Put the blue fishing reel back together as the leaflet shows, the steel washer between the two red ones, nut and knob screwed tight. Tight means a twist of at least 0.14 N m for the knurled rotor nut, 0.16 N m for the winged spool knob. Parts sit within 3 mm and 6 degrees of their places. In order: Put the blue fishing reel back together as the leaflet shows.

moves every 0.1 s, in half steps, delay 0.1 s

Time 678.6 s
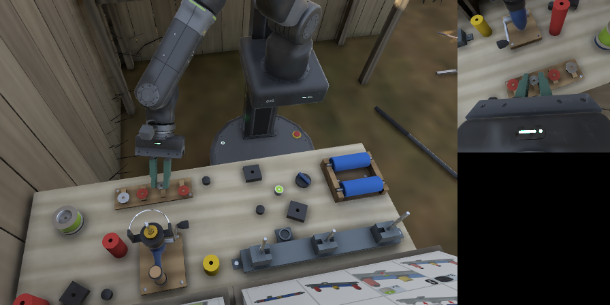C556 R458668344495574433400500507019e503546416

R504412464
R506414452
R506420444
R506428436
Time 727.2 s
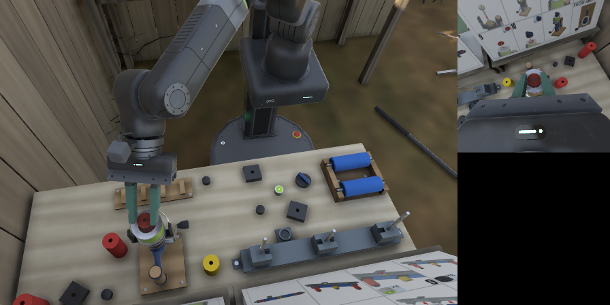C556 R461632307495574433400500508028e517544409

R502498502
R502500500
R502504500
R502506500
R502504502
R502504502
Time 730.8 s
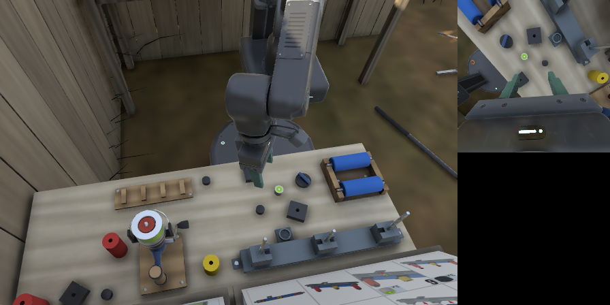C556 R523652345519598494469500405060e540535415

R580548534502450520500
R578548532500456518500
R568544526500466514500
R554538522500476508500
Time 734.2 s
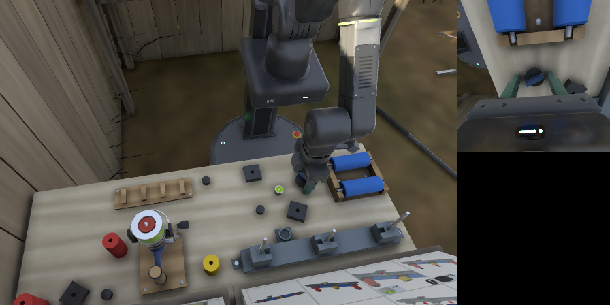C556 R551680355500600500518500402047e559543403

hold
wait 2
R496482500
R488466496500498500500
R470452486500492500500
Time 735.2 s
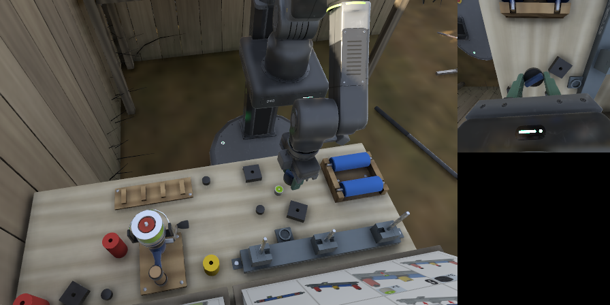C556 R538666348500600500530500405041e553539409

R422448460500470500500
R420450460500468500500
R420452460500466502500
R422452462500466502500
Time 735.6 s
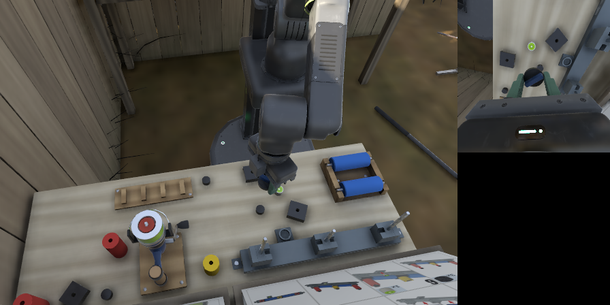C556 R520654339500600500552500415041e544539409

R422454460500466500500
R422456460500466500500
R422456460498466502500
R420458460498466502500
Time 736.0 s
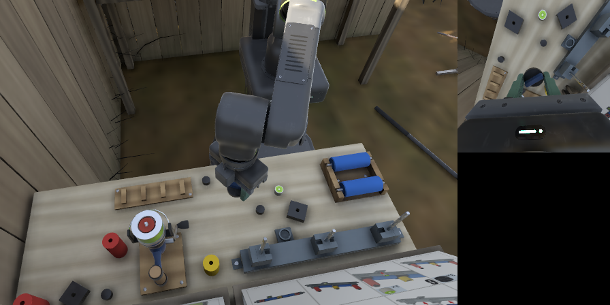C556 R503645330500600500573500431041e537542405

R418458460500466500500
R418460458500468500500
R418462458500470500500
R416466458500472502500
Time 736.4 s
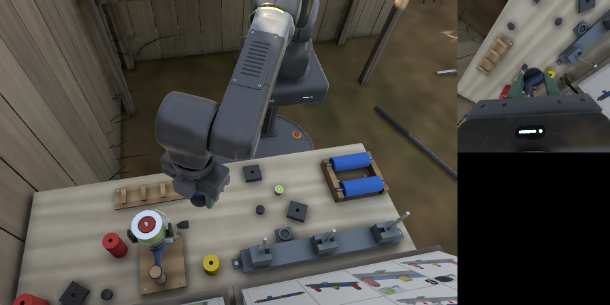C556 R484635320501600500588500452041e528548399

R418472458498476502500
R428480462498482500500
R440490470500488500500
R458502480500494502500
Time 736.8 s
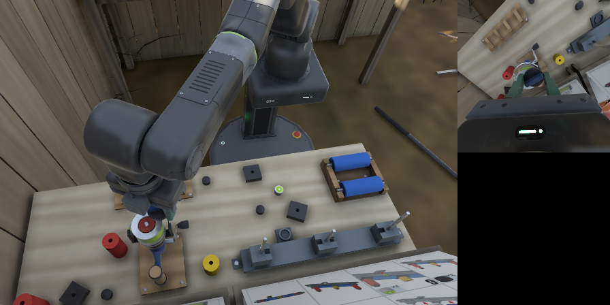C556 R467630311501600500595499468041e518560389

R476508488
R490508496
R496508500
hold
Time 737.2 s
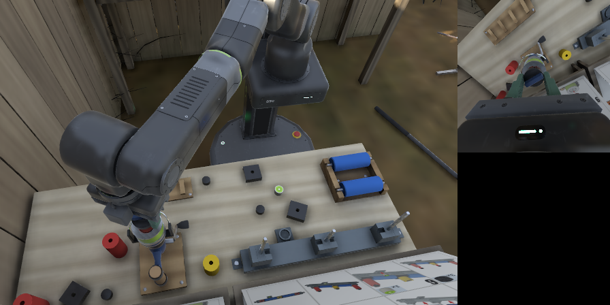C556 R461632308500600500595500469041e514567385

R502500502
hold
R502498502
hold
R502498502
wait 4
R504496502
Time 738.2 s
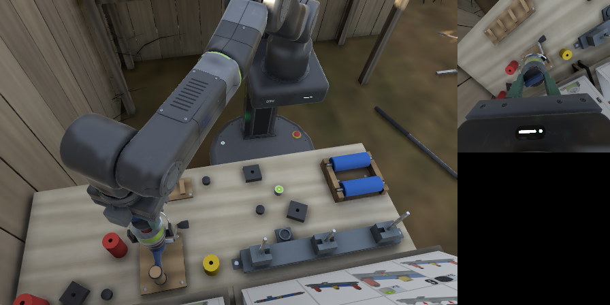C556 R461633308500600500595500469041e513568385

hold
hold
hold
R502500504
R504502502
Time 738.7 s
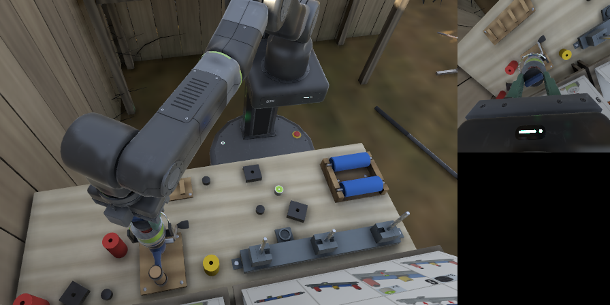C556 R461633308500600500595500469041e514568385

R506502502
R504504502
R502506504
R502506504
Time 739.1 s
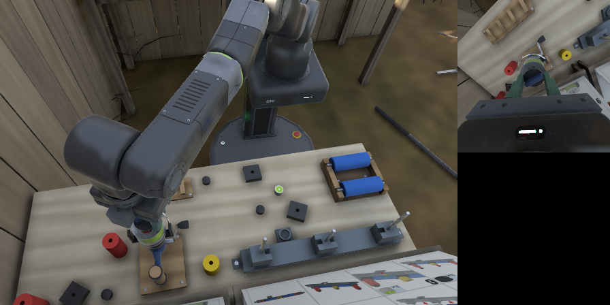C556 R462634308500600500595500469041e514568385

R502506502
R502506502
R502498502
hold
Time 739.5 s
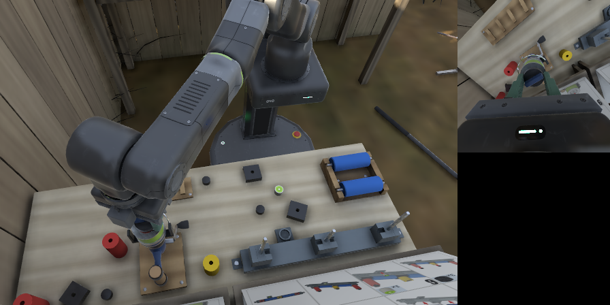C556 R462635308500600500595500469041e514567385

hold
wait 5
R500500500
hold
hold
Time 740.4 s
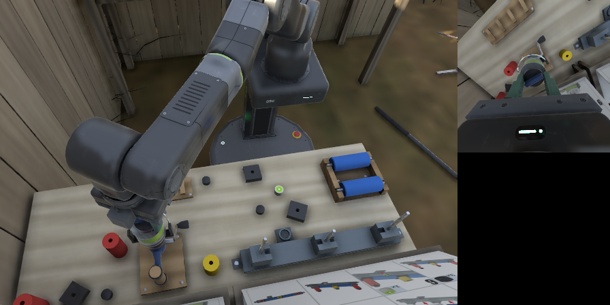C556 R462635308500600500595500469041e514568385

hold
R502498502
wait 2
R502498502
hold
R502500502
R502500504
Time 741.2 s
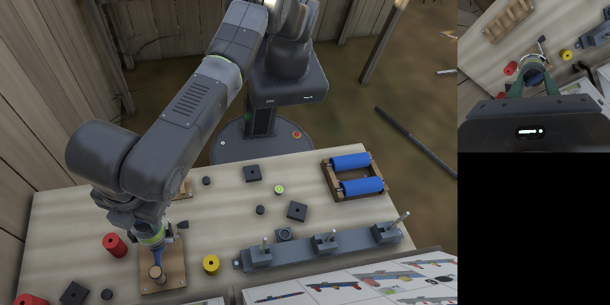C556 R462635307500600500595500469041e514568384

R502500504
R504500504
hold
R504502504
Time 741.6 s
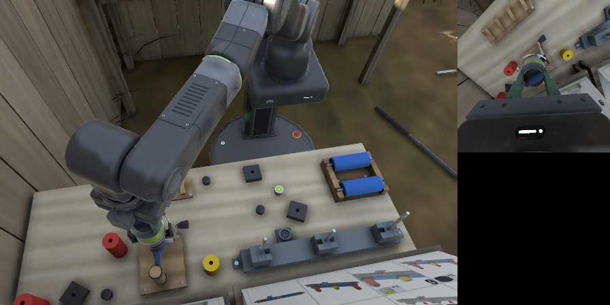C556 R462636307500600500595500469041e514568384

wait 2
R504502504500530500500
R504502504500562500500
R504502504500584498500
R504502504500600498500
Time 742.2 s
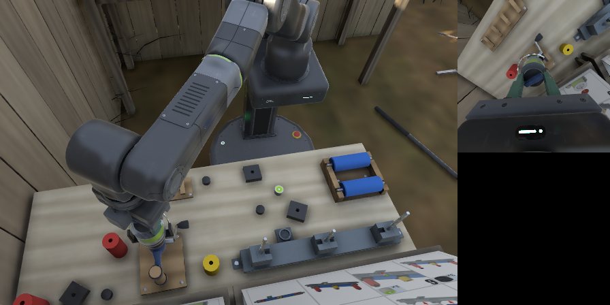C556 R462636307499600499586500448041e514568385

R504500504500608498500
R504500502500608498500
R504500502500608498500
R506500502500608498500
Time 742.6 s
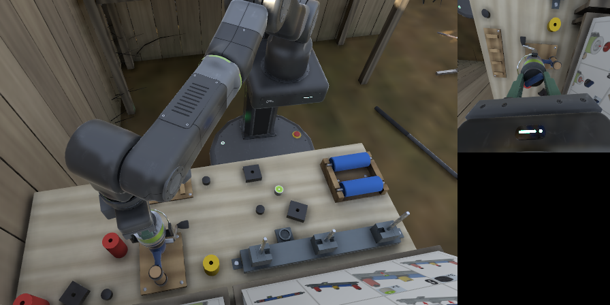C556 R461636308500600500523500403041e514568384

R506500502498608500500
R506500502498610500500
R504500502500610498500
R504500500498608498500
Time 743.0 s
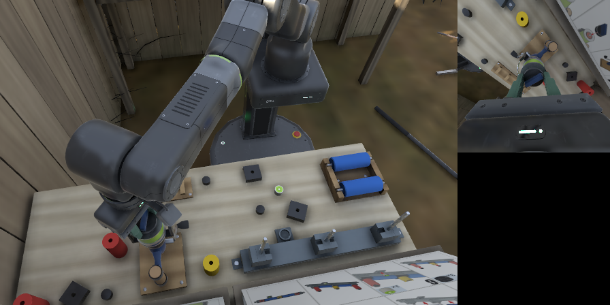C556 R461636308499600500453500412041e514568385

R504500500498608500500
R504500500500604500500
R504500500500586500500
R504500500498562500500
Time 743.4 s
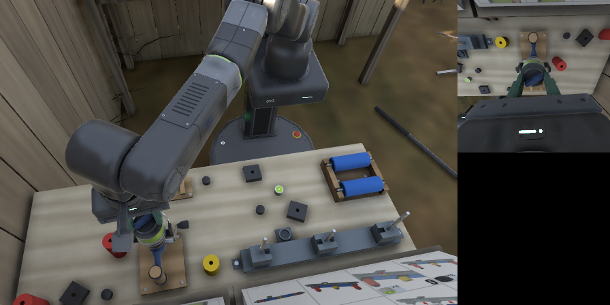C556 R462636308500600500401500484041e514568384

R504500500498532500500
R504500500500510500500
hold
hold
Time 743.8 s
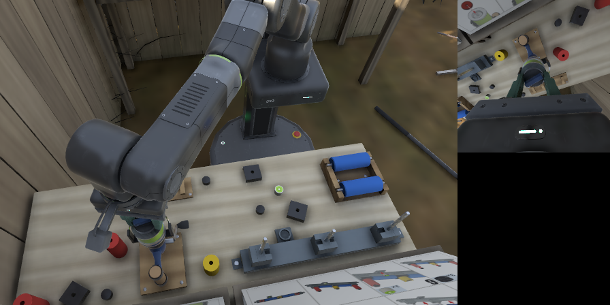C556 R462636308500600500401500513041e514568384

R502498502
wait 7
R502498502500500500511
hold
hold
hold
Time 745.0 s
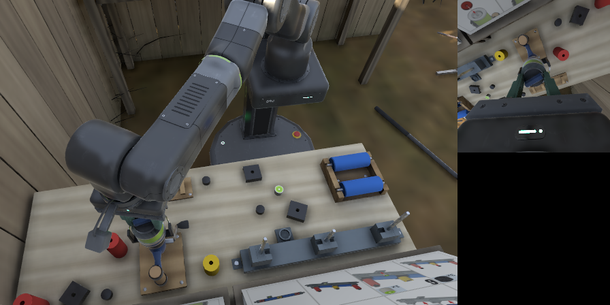C556 R462636308500600500401500513050e514568384

R502498502500494500500
R502498502498470500500
R502498502498442500500
R502498502500418500500
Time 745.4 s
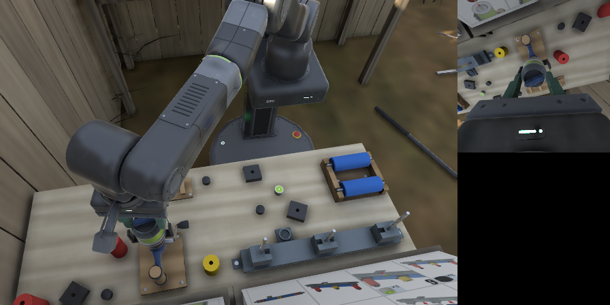C556 R462636308500600500400500496052e514568385

R502498502500402500500
R502498502500398500500
R502498502500398500500
R502498502500398500500
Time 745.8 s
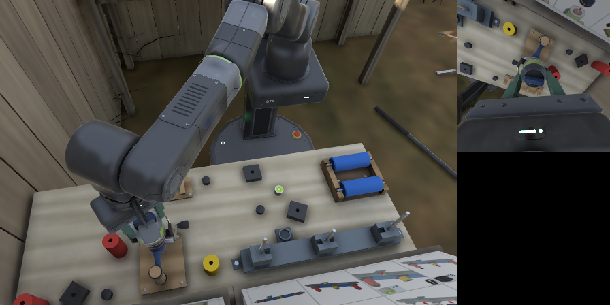C556 R462636308500600500429500430052e514568384

R502498502500398500500
R502498504498396500500
R502498504498396500500
R500496502500398502500
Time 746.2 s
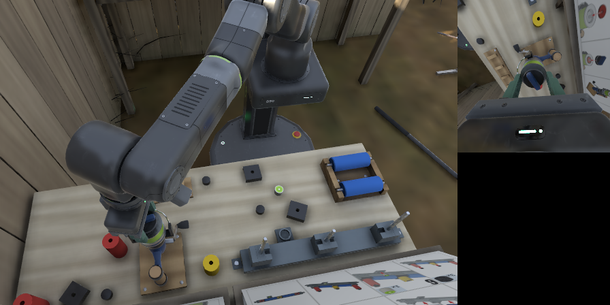C556 R462636308500600499500499400052e514568384

R502498502500398502500
R504498502500398500500
R502496504500398500500
R500498502500396500500
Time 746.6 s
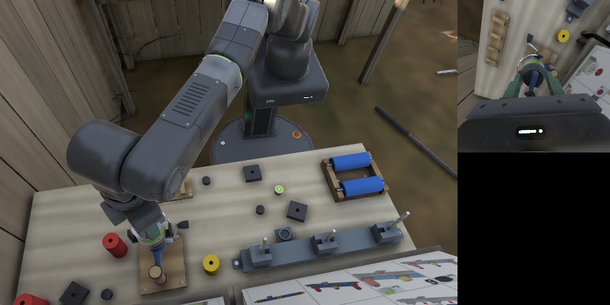C556 R462636308500600500571500430052e514568385

R502498502500396500500
R502498502500398502500
R502498502500398502500
R502498502500398500500
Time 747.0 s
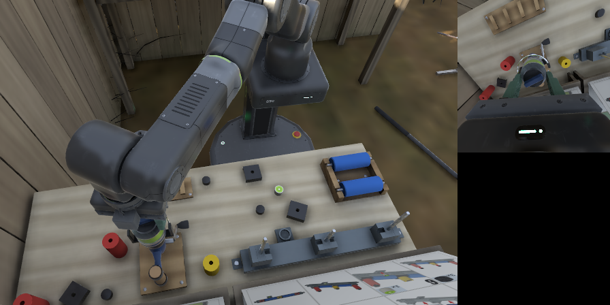C556 R462636308500600500600500502052e514568384

R502498502500398500500
R502498504500396500500
R502498504500396500500
R502498502500398500500
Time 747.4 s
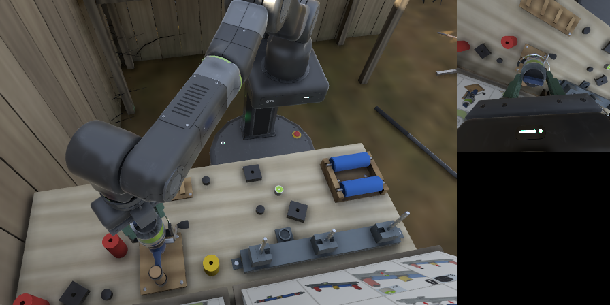C556 R462636308500600500568500573052e514568384

R502498502498398500500
R502498502498398500500
R500496502500398502500
R502498502500396502500
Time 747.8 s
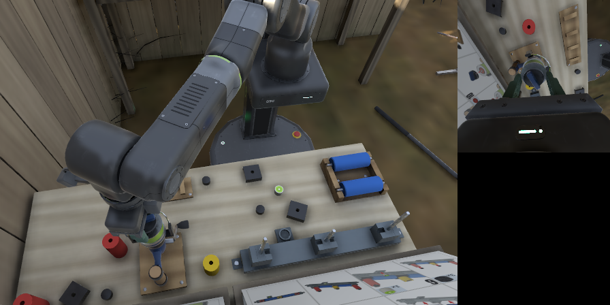C556 R462636308500600500496500600052e513568384

R502498502500402500500
R502496504500422500500
R502498504498446500500
R502498502498472500500
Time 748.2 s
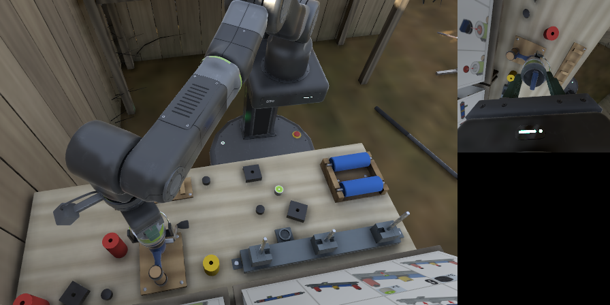C556 R462636308500600500436500576052e514568384

R502498502500492500500
R502498502
R502498502500500500478
hold
hold
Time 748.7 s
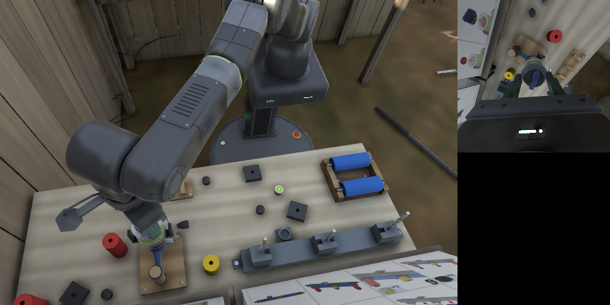C556 R462636308500600500430500571052e514568384

hold
hold
hold
R502496502500508500500
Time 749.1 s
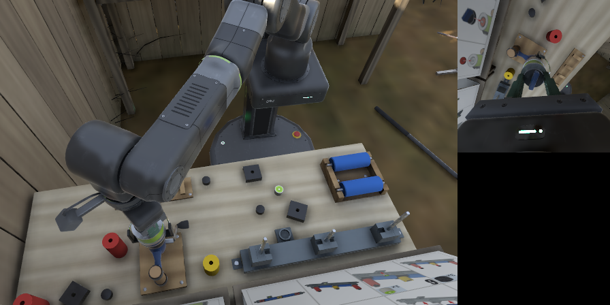C556 R462636308500600500430500571041e514568384

R502496502500532500500
R502496502500558500500
R502496502500582500500
R502496502500598500500
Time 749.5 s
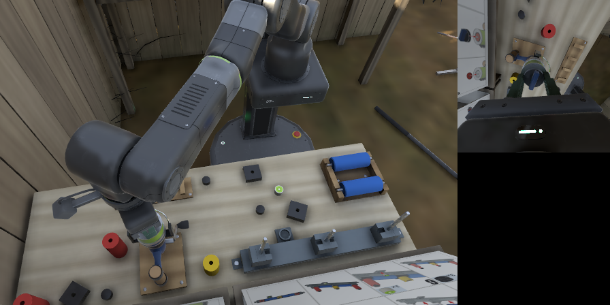C556 R462636308500600500449500586041e513568384

R502498502500602500500
R502498502500602500500
R502496502500602500500
R502496502500604500500
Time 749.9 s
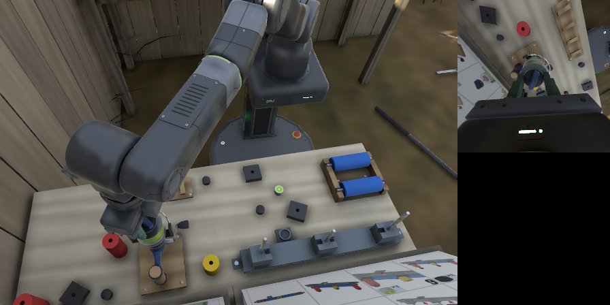C556 R462636308500600500532500595041e513568384

R502496502500604500500
R502496502500602500500
R502498502500602500500
R502498502500602500500
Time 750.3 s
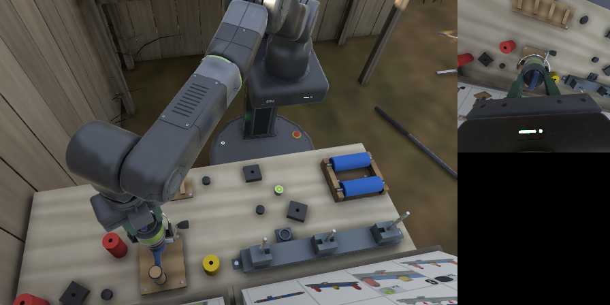C556 R462636308500600500590500543041e514568384

R502496502500604500500
R502496502500604500500
R504496502500602500500
R504496502500602500500
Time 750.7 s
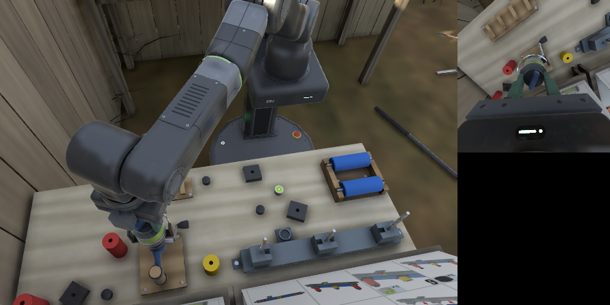C556 R462636308500600500597500475041e514568384

R504496502500604500500
R502496502500604500500
R502496502498602500500
R502496502498602500500
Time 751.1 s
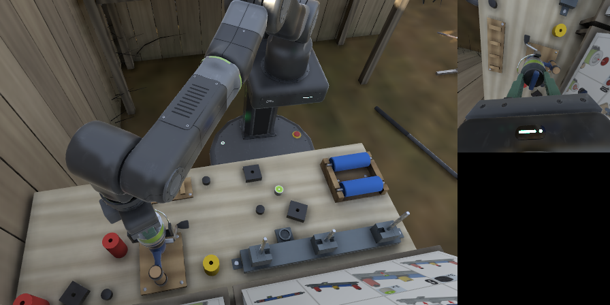C556 R462636308500600500541500409041e514568384

R504498502500602500500
R504498502500604500500
R504496502498604500500
R504496502498602500500
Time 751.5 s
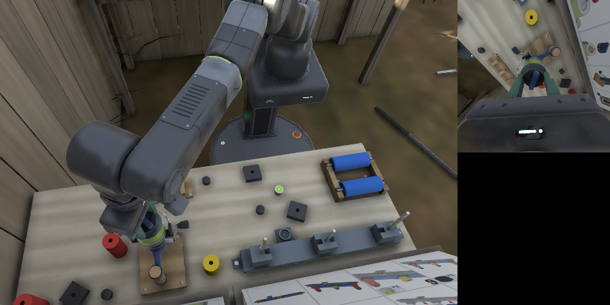C556 R462636308500600500464500407041e514568384

R504496502498602500500
R504496502498604500500
R504498502498604500500
R502498502498598500500
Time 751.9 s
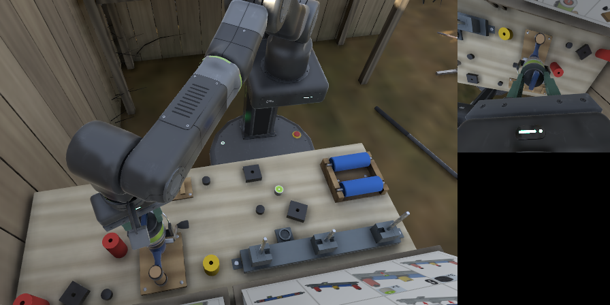C556 R462636308500600500408500460041e514568384

R502496502498578500500
R502496502500554500500
R504496502500528500500
hold
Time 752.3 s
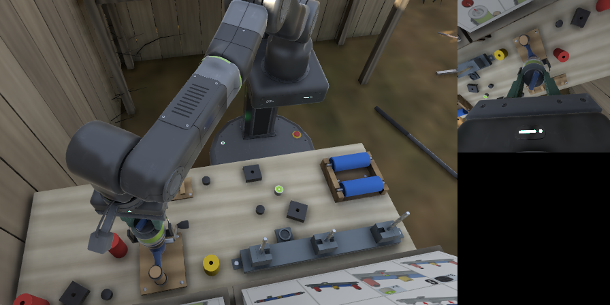C556 R462636308500600500400500509041e514568384

hold
R502496502500500500511
hold
hold
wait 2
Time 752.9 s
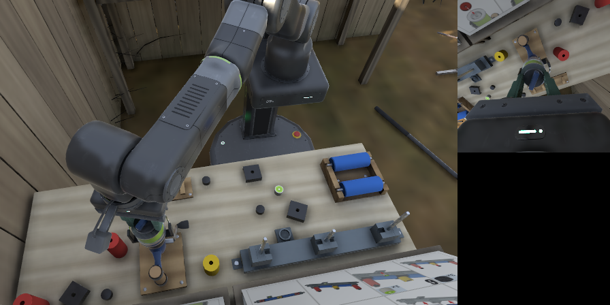C556 R462636308500600500401500514044e514568384

R502500502
R502500502500492500500
R502498502498468500500
R502498502498442500500
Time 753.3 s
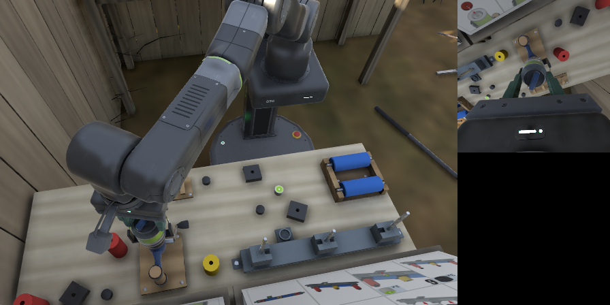C556 R462636308500600500401500512052e514568384

R502498504500418500500
R502498504500404500500
R502498502500398500500
R502496502500396502500
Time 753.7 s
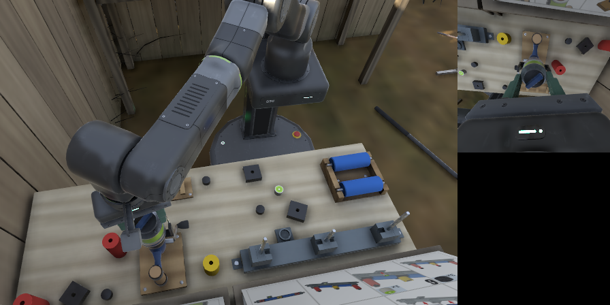C556 R462636308500600500411500454052e514568385

R502498502500398502500
R502498504500398500500
R502498504500396500500
R502498502500398500500
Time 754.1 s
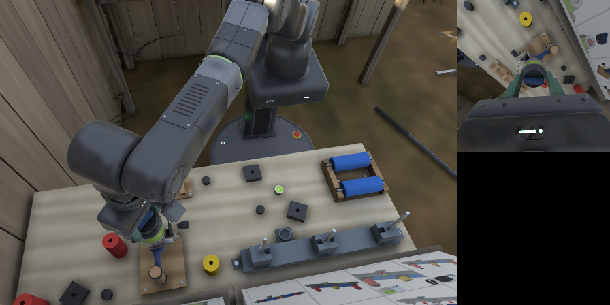C556 R462636308500600500471500404052e514568385

R502498502500398500500
R502498502500396500500
R502496502500398500500
R502498502500398500500
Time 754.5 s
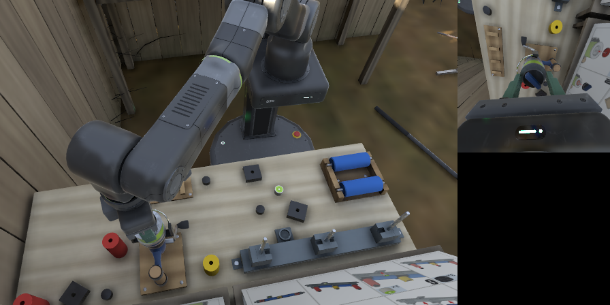C556 R462636308500600500548500412052e514568385

R502498502500396502500
R500498504500398502500
R502496504500398500500
R502498502500396500500
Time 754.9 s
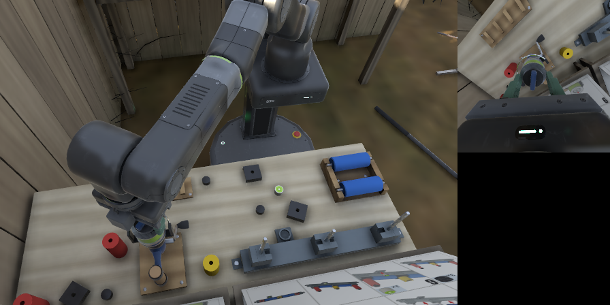C556 R462636308500600500596500472052e514568384

R502498502500396500500
R502498502500398500500
R502498502500398500500
R502498502500398500500
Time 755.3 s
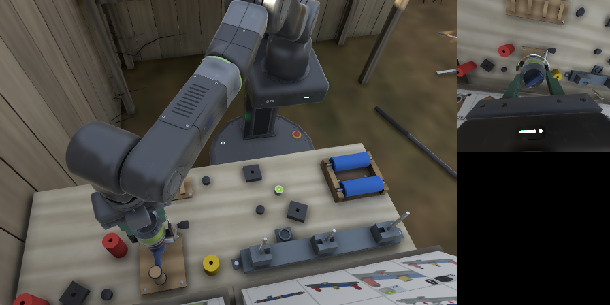C556 R462636308500600500591500541052e513568384

R502496502498398502500
R502496502498398502500
R502498504500396500500
R502500504500396500500
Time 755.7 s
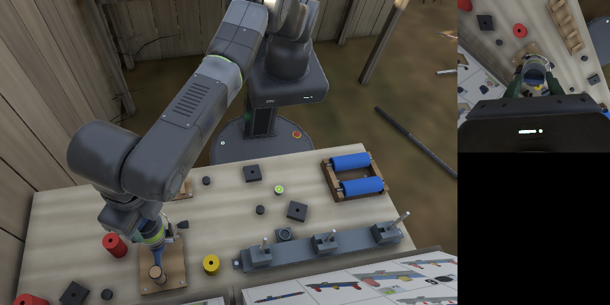C556 R462636308500600499526501597052e514568385

R500498502500398500500
R502496502500404500500
R502498502500422500500
R502498502498444500500
